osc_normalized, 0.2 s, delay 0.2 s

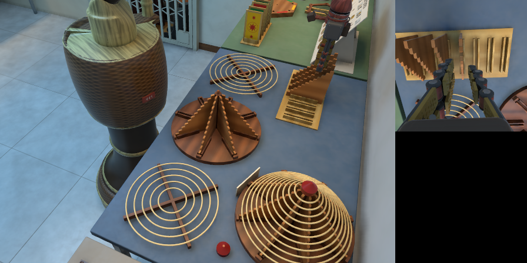R 602 512 184, 0 0 -100, 41 -91 -1, 24. Base. Camera 987 -455 825, -50 46 -73, 68 74 0

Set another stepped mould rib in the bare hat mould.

[0.004, -0.005, -0.102, -0.010, -0.009, 0.000, 0.64, 0.000, 0.000, 0.000]
